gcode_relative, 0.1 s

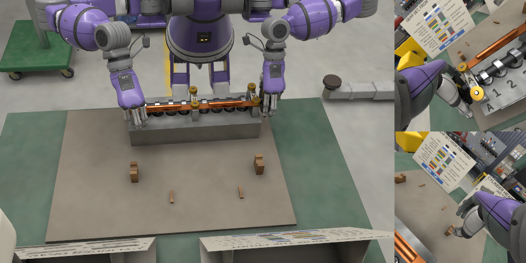R 528 -226 215, 0 0 -100, 96 26 0, 31, tips 15 24 124, 24 70 126, 7 70 125, -10 40 66. L 388 160 119, -16 0 -99, -99 -1 16, 93, tips 15 7 125, 24 -101 126, 7 -101 125, -10 -41 62. Base. Camera 1261 -134 1001, -65 6 -76, 8 100 1

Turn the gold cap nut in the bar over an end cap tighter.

T1 G91 G1 X0.0 Y0.0 Z0.0 A0.0 B0.0 C0.0 S31.6
T2 G91 G1 X1.0 Y-0.1 Z5.0 A0.0 B0.0 C0.0 S93.9
